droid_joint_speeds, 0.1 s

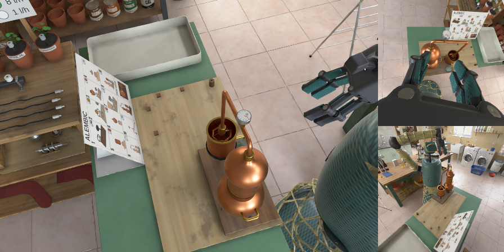R joints 148 13 114 107 119 89 77, 276 215 1369, 50 34 -80, 56 -83 0, 56. Torso joints 470. Camera 197 649 1903, 39 -36 -85, -75 -66 -6

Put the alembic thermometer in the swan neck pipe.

[0.00, 0.00, 0.00, 0.00, 0.00, 0.00, 0.00, 0.50, 0.000]
